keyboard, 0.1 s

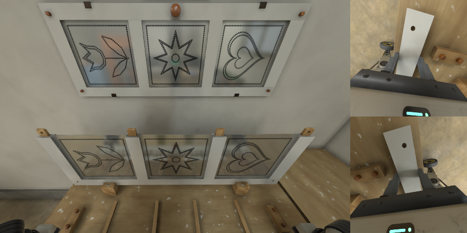R 425 613 86, 0 100 0, 1 0 -100, 50. L -415 612 82, 0 100 0, 0 0 100, 50. Base. Head 0 32. Camera 1379, 0 52 85, 100 0 0

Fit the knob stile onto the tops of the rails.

R> r17 w7 i2 x10 L> r16 w8 i2 x10
